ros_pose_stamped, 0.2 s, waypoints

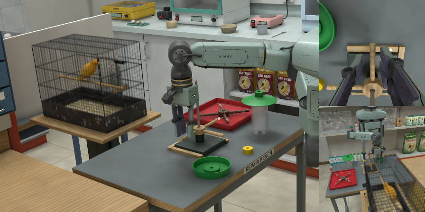R 723 -41 83, 0 0 -100, 100 7 0, 28. Base. Camera -331 1054 701, 69 -65 -33, -71 -70 -9
pose: {position: {x: 0.7231, y: -0.0406, z: 0.0830}, orientation: {x: -0.684, y: -0.730, z: -0.001, w: 0.001}}
gripper: {position: 0.0275}
base: {forward: 0.0000, left: 0.0000, turn_left: 0.000}

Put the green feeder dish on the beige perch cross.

pose: {position: {x: 0.7043, y: -0.0365, z: 0.1067}, orientation: {x: -0.737, y: -0.676, z: -0.001, w: 0.001}}
base: {forward: -0.0005, left: 0.0003, turn_left: 0.000}
